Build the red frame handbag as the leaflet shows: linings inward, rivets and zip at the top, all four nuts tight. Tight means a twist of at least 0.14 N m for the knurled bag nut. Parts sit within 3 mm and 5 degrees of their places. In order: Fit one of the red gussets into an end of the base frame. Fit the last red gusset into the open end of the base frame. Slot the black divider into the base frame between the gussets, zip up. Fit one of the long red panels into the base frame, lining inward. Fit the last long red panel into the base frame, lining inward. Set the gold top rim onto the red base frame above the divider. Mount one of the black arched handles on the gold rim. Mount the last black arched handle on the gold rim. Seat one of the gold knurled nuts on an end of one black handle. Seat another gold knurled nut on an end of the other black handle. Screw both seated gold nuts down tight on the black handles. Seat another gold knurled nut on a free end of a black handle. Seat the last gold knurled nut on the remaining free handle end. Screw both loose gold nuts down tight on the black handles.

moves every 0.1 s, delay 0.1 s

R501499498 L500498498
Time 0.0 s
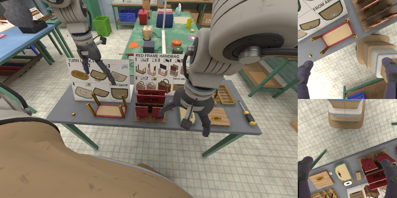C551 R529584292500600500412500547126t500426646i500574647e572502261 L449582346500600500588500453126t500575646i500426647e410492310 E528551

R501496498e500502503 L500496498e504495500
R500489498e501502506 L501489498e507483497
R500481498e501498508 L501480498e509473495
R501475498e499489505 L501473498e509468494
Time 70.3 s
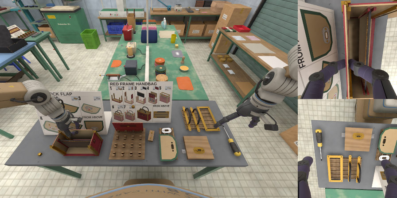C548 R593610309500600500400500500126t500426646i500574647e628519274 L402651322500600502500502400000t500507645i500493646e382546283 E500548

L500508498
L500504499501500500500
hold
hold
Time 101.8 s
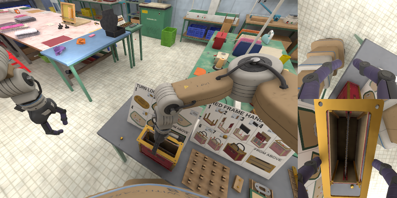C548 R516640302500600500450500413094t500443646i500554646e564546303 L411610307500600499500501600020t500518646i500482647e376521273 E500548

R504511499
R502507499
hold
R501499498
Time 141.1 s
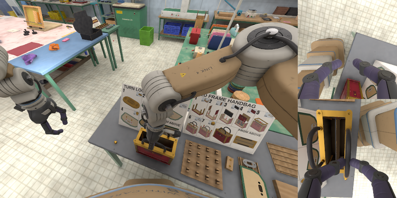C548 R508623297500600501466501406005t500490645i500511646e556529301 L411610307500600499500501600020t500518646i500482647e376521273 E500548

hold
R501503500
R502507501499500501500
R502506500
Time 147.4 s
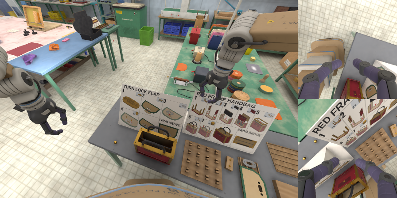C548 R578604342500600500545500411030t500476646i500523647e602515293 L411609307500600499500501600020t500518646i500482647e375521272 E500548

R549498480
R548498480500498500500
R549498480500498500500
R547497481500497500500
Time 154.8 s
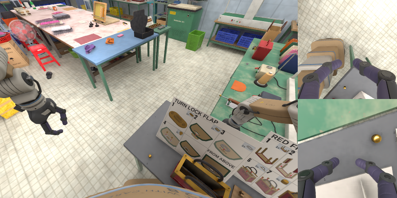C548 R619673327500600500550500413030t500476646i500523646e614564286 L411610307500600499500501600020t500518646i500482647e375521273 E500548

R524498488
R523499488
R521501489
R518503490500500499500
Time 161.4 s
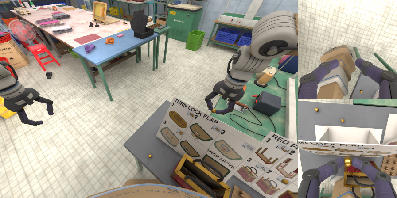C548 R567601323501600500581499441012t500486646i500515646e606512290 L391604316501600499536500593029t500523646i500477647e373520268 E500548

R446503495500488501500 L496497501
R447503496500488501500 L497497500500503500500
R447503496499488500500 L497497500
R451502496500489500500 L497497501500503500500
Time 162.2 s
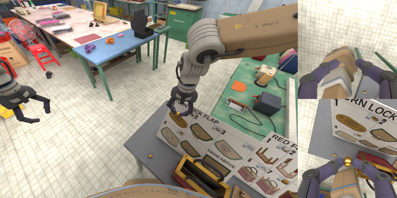C548 R533604321501600499593499464012t500486646i500515646e578513299 L388603317501600500542500591029t500523646i500477647e373520268 E500548

hold
hold
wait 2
L502498498
R502499498
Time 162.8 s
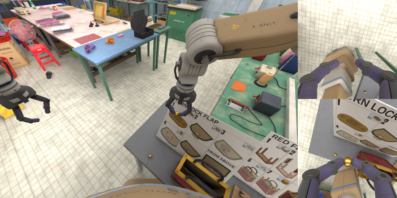C548 R533604321501600499593499464012t500486646i500515646e578514299 L388603317501600500542500591029t500523646i500477647e373520268 E500548

hold
R502499499 L502498498
hold
hold
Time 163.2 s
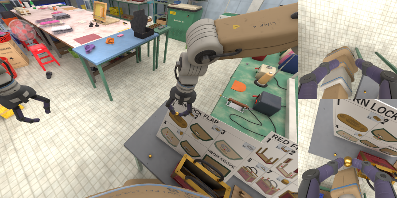C548 R533604321501600499593499464012t500486646i500515646e578514299 L388603317500600500542500591029t500523646i500477647e373520268 E500548

B500500498
B500500493
B500499486
L502498499 B500498478
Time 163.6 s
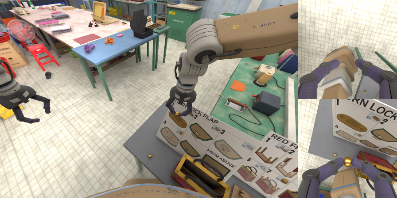C548 R533604321501600499593499464012t500486646i500515646e579514298 L388603317501600500542500591029t500523646i500477647e374520269 E500548

B500497470
B500497462
B500497455
B500496448
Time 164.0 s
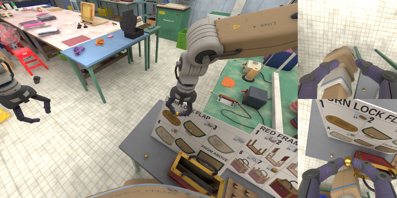C548 R533604321501600499593499464012t500486646i500515646e580514297 L388603317500600500542500591029t500523646i500477647e374520270 E500548

B500495441
B500495436
B500495431
B499494426
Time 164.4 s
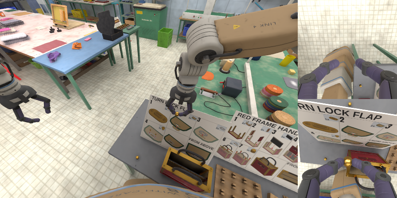C548 R533604321501600499593499464012t500486646i500515646e581514297 L388603317500600500542500591029t500523646i500477647e375520271 E500548

B499493421
B500493417
B500494416
B499493412
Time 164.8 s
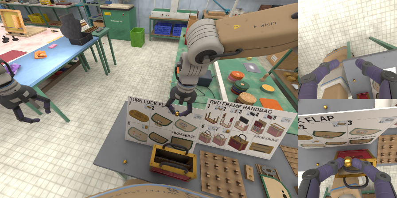C548 R533604321501600499593499464012t500486646i500515646e581514296 L388603317500600500542500591029t500523646i500477647e375520272 E500548

B499493412
B500493411
B500493412
B499493414
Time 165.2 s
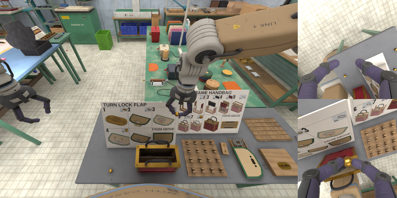C548 R533604321500600499593499464012t500486646i500515646e581514296 L388603317500600500542500591029t500523646i500477647e375520272 E500548

B499493413
B500494416
B500494421
B499494424
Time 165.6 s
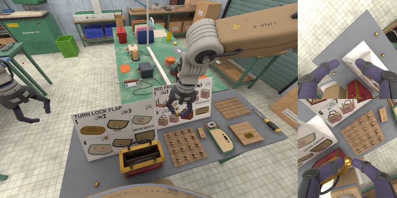C548 R533604321500600499593499464012t500486646i500515646e581514296 L388603317500600500542500591029t500523646i500477647e375520271 E500548

B499494429
B500495432
B500495438
B500496444
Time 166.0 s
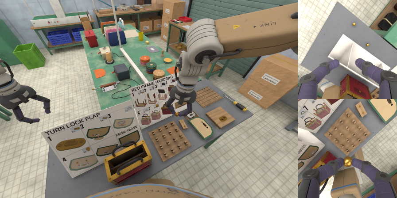C548 R533604321500600499593499464012t500486646i500515646e580514297 L388603317500600500542500591029t500523646i500477647e374520271 E500548

B500496452
B500497459
B500497466
B500498474
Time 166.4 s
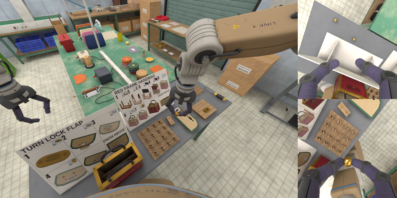C548 R533604321501600499593499464012t500486646i500515646e579514298 L388603317500600499542500591029t500523646i500477647e373520269 E500548

B500499481
B500499489
hold
hold
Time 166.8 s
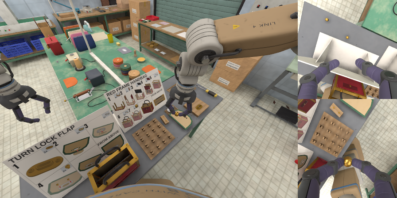C548 R533604321501600499593499464012t500486646i500515646e578514299 L388603317500600500542500591029t500523646i500477647e373520268 E500548

hold
L501509498
L501521498
L501535499
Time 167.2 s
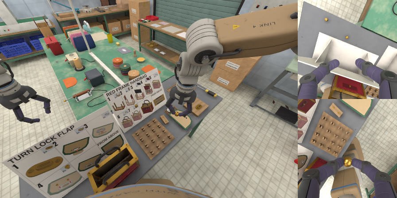C548 R533604321501600499593499464012t500486646i500515646e578514299 L388606317501600500542500591029t500523646i500477647e373522268 E500548

L501545499
L500550499
L500552498e501531509
L500552498e502536509
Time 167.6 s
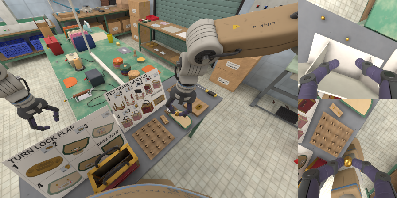C548 R533604321501600499593499464012t500486646i500515646e578514299 L388625317500600499542501591029t500523646i500477647e373532272 E500548

L500554498e505535511
L500552499e509530512
L500552498e511529511
L500551498e513531511
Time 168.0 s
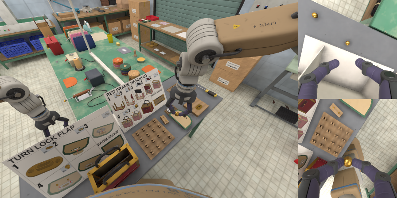C548 R533604321501600499593499464012t500486646i500515646e578513299 L388648317500600499542501591029t500523646i500477647e376545277 E500548

L500547499e515530511
L500536499502500501500e513525509
L501525499
L501512499
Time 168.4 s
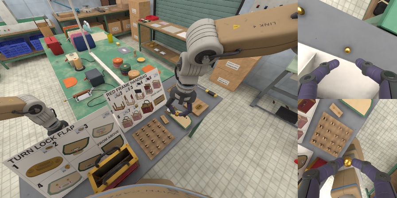C548 R533604321501600499593499464012t500486646i500515646e578513298 L387666317500600499542501591029t500523646i500477647e381555280 E500548

hold
hold
hold
hold
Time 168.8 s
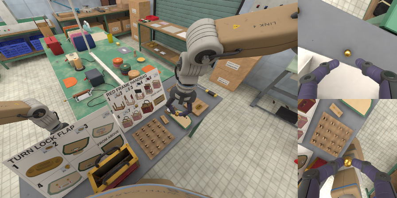C548 R533604321501600499593499464012t500486646i500515646e578513299 L387668317500600500542500591029t500523646i500477647e382556280 E500548

hold
L502497500
hold
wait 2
L501508498
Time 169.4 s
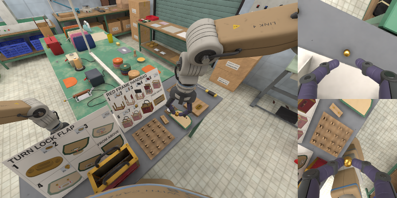C548 R533604321501600499593499464012t500486646i500515646e578513299 L387668317500600500542500591029t500523646i500477647e382556280 E500548

L500517498500500499500
L500522498
L501521499
L501518499
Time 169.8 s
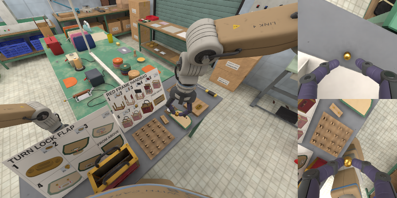C548 R533604321501600499593499464012t500486646i500515646e578513299 L387675317501600500542500591029t500523646i500477647e386563282 E500548

L501513499
L501506498
hold
L501499499
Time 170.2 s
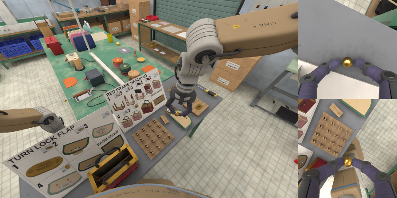C548 R533604321501600499593499464012t500486646i500515646e578513299 L387680317501600500542500591029t500523646i500477646e388566282 E500548

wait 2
Lt500495500i500504500
hold
Lt500495500i500505500
Lt500495500i500504500
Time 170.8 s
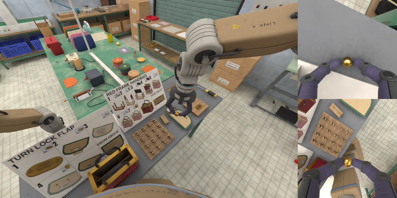C548 R533604321501600499593499464012t500486646i500515646e578514299 L387680317501600500542500591023t500519646i500480646e388566282 E500548

Li500504500
Lt500495500i500504500
Lt500495500i500504500
Lt500499500i500501500
Lt500496498i500508497
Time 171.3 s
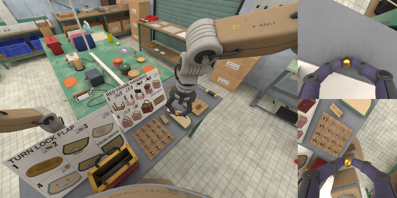C548 R533604321501600499593499464012t500486646i500515646e578514299 L387680317501600500542499591014t500515646i500484646e387566282 E500548

Lt500491496i500515494
Lt500487494i500519492
hold
hold
L500490498
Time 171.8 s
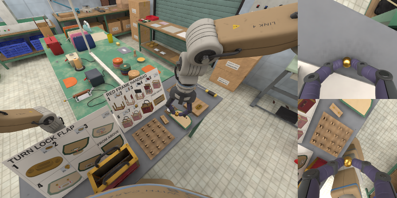C548 R533604321501600499593499464012t500486646i500515646e578513299 L387681317501600500542499591012t500514645i500485646e388566282 E500548

L500480499
L500470501
L499463501
L499456502
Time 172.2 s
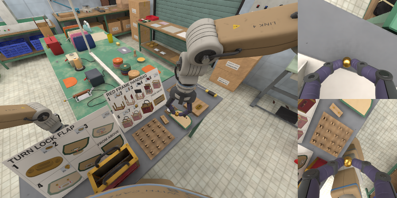C548 R533604321501600499593499464012t500486646i500515646e578513299 L387670318500600501542499591012t500514645i500485646e382558280 E500548

L499449502
L499445501
L500442499
Re498502501 L501441498e492468492
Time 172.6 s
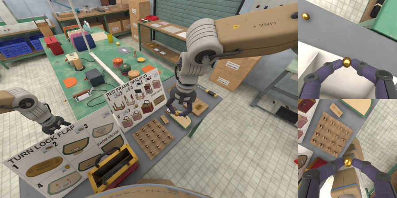C548 R533604321501600499593499464012t500486646i500515646e578514299 L386649318500600501542499591012t500514645i500485646e375545276 E500548

L501440499e493468492
L501441499
L501441499
L502440498
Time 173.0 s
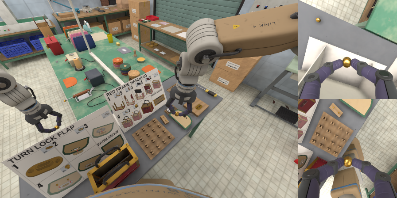C548 R533604321501600499593499464012t500486646i500515646e578514299 L386625319501600501542499591012t500514645i500485646e372533270 E500548

L502440498e504471498
L504444497e507468500
L509450496499499501500e509467500
L516467493499493501500e509475501
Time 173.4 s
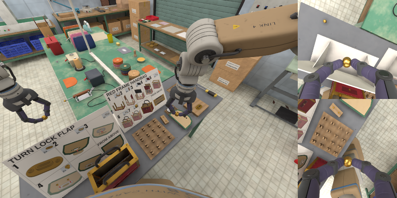C548 R533604321501600499593499464012t500486646i500515646e579514299 L387603318500600501542499591012t500514645i500485646e373521267 E500548

L523482490499487500500e508483503
L531494488499483500500
L537502485499481500500
L540507484499480499500
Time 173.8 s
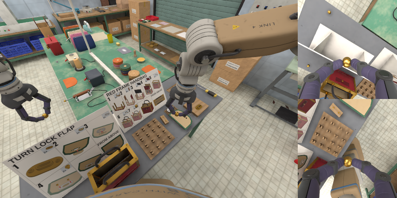C548 R533604321501600499593499464012t500486646i500515646e578514299 L398600314499600501521500598012t500514645i500485646e374517268 E500548

L541508484499479499500
L540507484499479499500
L541507483500479500500
L542507483500479499500e517497518
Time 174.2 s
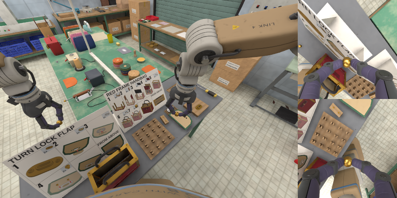C548 R533604321501600499593499464012t500486646i500515646e578514299 L415604307499600500492500600012t500514645i500485646e378517273 E500548

L541508484500480499500
L540507484499480499500
L540507484499480499500
L541507484500479499500
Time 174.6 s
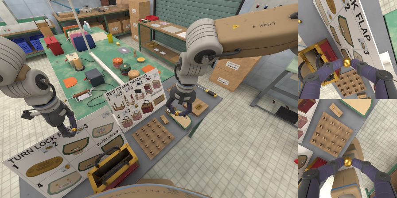C548 R533604321501600499593499464012t500486646i500515646e578514299 L431607301500600500464500593012t500514645i500485646e387516282 E500548

L540508484500479500500
L540508484500479500500
L541507484500480499500e537501522
L541507484500479499500
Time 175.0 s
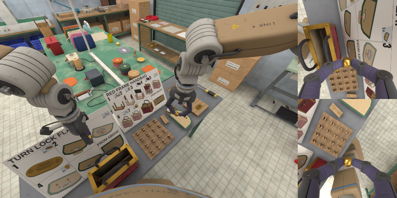C548 R533604321501600499593499464012t500486646i500515646e578514299 L448611295500600500438500579012t500514645i500485646e401517292 E500548

R500500498 L540507484500480499500
R495507494 L540508483500479500500
R489515489 L540508484500480500500
R482523484501499501500 L540508484499479499500
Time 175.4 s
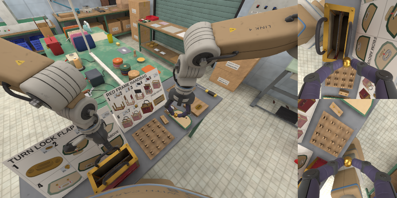C548 R531607319501600499593499464012t500486646i500515646e576516300 L464615289499600500419500558012t500514645i500485646e419519299 E500548

R477528481 L538507484500480499500
R480525483 L532506487500483499500
R486518487 L524504490500487500500e527504501
R492509492 L513502493
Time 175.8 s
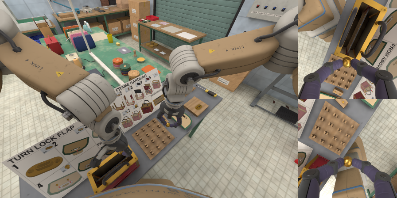C548 R523617313500600500594500465012t500486646i500515646e569523302 L477618284500600499407500536012t500514645i500485646e434522301 E500548

hold
L501499498500500499500
L500499499
hold
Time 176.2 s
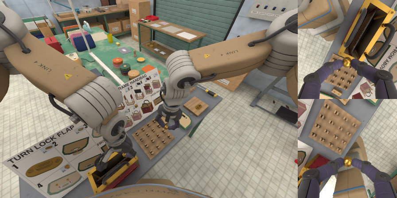C548 R522618312500600500594500465012t500486646i500515646e569524302 L478618283500600499406501535012t500514645i500485646e436522301 E500548

hold
L499499499
hold
L499499498
hold
